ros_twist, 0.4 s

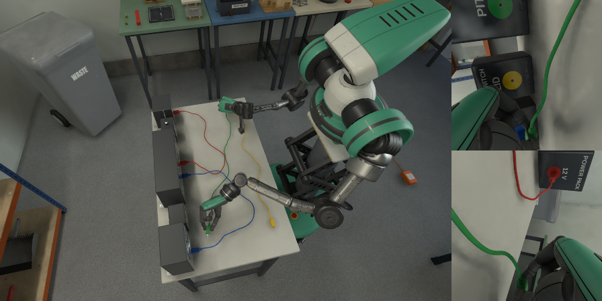R 422 -328 862, -23 -76 -60, 95 -30 1, 2, tips 15 35 124, 16 60 125, 6 44 68, -10 40 60, -21 39 54. L 623 280 861, 25 78 -58, -95 31 1, 2, tips 15 -35 125, 16 -61 125, 6 -44 67, -10 -40 60, -21 -39 54. Base. Camera 620 569 1801, -12 -55 -83, -98 21 0

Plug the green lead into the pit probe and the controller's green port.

right_twist: {linear: {x: -0.005, y: -0.001, z: 0.021}, angular: {x: 0.00, y: 0.00, z: 0.00}}
right_gripper: {position: 0.000}
right_thumb: {thumb_x: 0.000, thumb_y: 0.000, thumb_z: 0.000}
right_index: {index_x: 0.000, index_y: 0.000, index_z: 0.000}
right_middle: {middle_x: 0.000, middle_y: 0.000, middle_z: -0.008}
right_ring: {ring_x: 0.000, ring_y: 0.002, ring_z: -0.004}
right_little: {little_x: -0.001, little_y: 0.003, little_z: -0.006}
left_twist: {linear: {x: -0.004, y: 0.000, z: 0.021}, angular: {x: 0.00, y: 0.00, z: 0.00}}
left_gripper: {position: 0.000}
left_thumb: {thumb_x: 0.000, thumb_y: 0.000, thumb_z: 0.000}
left_index: {index_x: 0.000, index_y: 0.000, index_z: 0.000}
left_middle: {middle_x: 0.000, middle_y: 0.000, middle_z: 0.000}
left_ring: {ring_x: 0.000, ring_y: -0.004, ring_z: -0.002}
left_little: {little_x: -0.001, little_y: -0.002, little_z: 0.000}
cmd_vel: {linear: {x: 0.000, y: 0.000}, angular: {z: 0.000}}
